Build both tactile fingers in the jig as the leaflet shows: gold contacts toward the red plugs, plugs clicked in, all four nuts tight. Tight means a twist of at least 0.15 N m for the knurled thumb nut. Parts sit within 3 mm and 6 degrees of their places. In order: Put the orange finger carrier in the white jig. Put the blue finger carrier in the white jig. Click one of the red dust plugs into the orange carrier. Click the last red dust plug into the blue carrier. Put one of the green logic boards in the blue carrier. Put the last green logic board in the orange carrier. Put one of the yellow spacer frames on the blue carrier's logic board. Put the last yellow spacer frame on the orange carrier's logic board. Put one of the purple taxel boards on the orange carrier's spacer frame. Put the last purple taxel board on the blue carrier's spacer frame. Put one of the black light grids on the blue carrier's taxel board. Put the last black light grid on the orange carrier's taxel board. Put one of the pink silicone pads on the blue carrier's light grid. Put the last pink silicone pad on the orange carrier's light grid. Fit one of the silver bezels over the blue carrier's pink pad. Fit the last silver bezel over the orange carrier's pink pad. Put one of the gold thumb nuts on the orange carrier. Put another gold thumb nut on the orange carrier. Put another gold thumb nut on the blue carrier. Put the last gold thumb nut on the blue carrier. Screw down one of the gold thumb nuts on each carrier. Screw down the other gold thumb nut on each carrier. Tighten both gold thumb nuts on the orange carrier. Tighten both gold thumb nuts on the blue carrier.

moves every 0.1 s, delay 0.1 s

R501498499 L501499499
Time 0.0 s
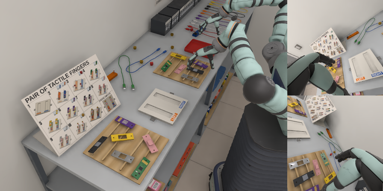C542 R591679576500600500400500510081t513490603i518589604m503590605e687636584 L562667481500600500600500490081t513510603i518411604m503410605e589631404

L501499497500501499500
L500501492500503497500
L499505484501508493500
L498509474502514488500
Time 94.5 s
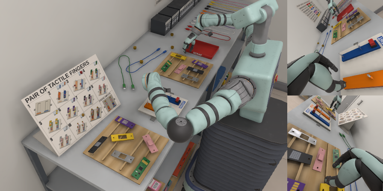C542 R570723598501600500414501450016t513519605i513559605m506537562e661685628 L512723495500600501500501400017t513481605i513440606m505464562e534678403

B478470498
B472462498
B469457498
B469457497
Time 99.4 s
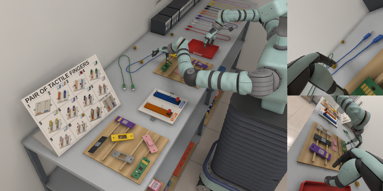C542 R604723614500600500413500451016t513519605i513559605m506537562e694685642 L527734593481598511585522451081t513511603i517414605m503410605e561698501

hold
hold
L499503499
L497508499
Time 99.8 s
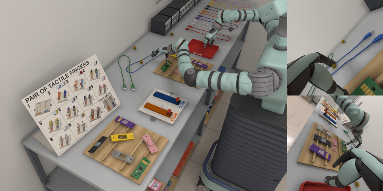C542 R604723614500600500413500451016t513519605i513559605m506537562e694685642 L527735593481597511584522451081t513511603i517414605m503410605e561699501

L498507498500499500500
L500504498
L500502499
hold
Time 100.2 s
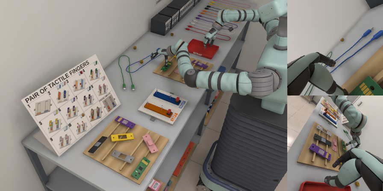C542 R604723613500600500413500451016t513519605i513559605m506537562e694685642 L526738593481597511585522452081t512511603i517414605m503410605e562700502

L500500499
L499500499
L498500499
L498500500
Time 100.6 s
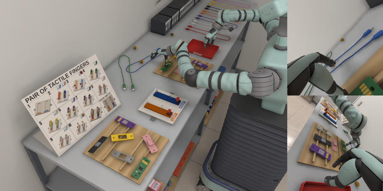C542 R604723613500600500413500451016t513519605i513559605m506537562e694685642 L526738593481598511585522452081t512512603i517414605m503410605e562699502

Lt501498501
Lt501497501
Lt501496502
hold
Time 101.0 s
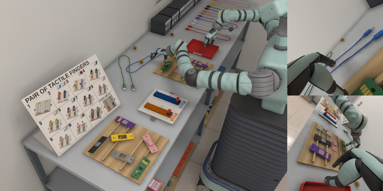C542 R604723613500600500413500451016t513519605i513559605m506537562e694685642 L525738594481598511585522452081t512513602i517414605m503410605e562699503

Lt501495502
L498500499
L496500499t502495502
L496500500
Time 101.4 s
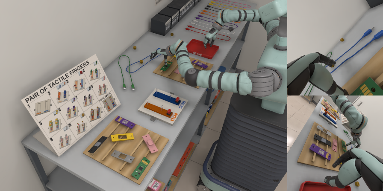C542 R604723613500600500413500451016t513519605i513559605m506537562e694685642 L525738594481598511585522452081t513512603i517414605m503410605e562699503

L497499500t501495502
Lt501495502
hold
Lt500496501
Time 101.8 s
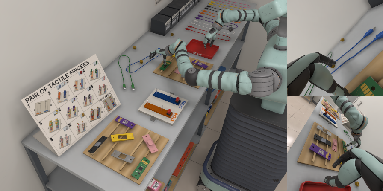C542 R604723614500600500413500451016t513519605i513559605m506537562e694685642 L524738594481598511585522452081t514509604i517414605m503410605e563699503

hold
hold
Lt499498501
Lt499499500
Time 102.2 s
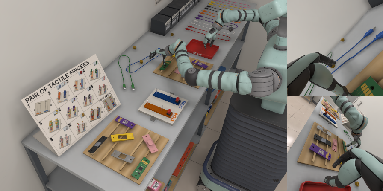C542 R604723614500600500413500451016t513519605i513559605m506537562e694685642 L524738594481598511585522452081t513508604i517414605m503410605e563699503

Lt499500500
L501500498
L502499498501501501500t499501500
L502499497
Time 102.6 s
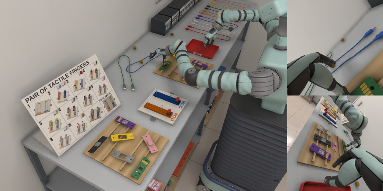C542 R604723614500600500413500451016t513519605i513559605m506537562e694685642 L524738594481597511585522452081t513508604i517414605m503410605e562699503

L501499497500500501500t499502499
L500499498
L501498499t499502499
L501496498t499502499
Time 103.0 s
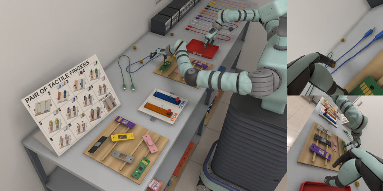C542 R604723614500600500413500451016t513519605i513559605m506537562e694685642 L525738594480597511585522452081t513509603i517414605m503410605e562699503

L500493498
L500491498t500501500
L501490498
L501492499
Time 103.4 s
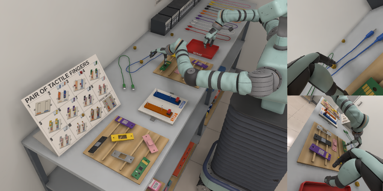C542 R604723613500600500413500451016t513519605i513559605m506537562e694685642 L524735594480597511584523452081t512511603i517414605m503410605e562698502

hold
hold
hold
L504498496499500499500t500496501i500503500m500504500
L507499495498500497500t500490501i500509500m500510500
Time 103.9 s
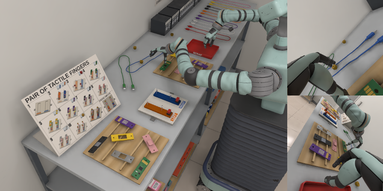C542 R604723614500600500413500451016t513519605i513559605m506537562e694685642 L525734594480597511585523452081t512511603i517414605m503410605e562698502

L509499494498501496500t500488501i500510500m500512500
L510498494498501496500t500486500m500512500
L512498492497500494500t500488500i501507499m500512500e499497499
L514499491496500493500t500489500i500510500m500512500e499497499
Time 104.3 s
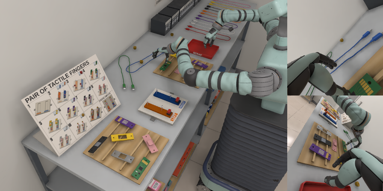C542 R604723614500600500413500451016t513519605i513559605m506537562e694685642 L529734592486599508585516450060t513497604i517425606m503424605e561698501

L513499492496501494500t500491500i500506500m500503500
L511499493497501495500t500498500i500501500m500501500
L509498494498500496500t500499500i500501500m500501500
L507498495498500496500t501488499i500509499m500507499
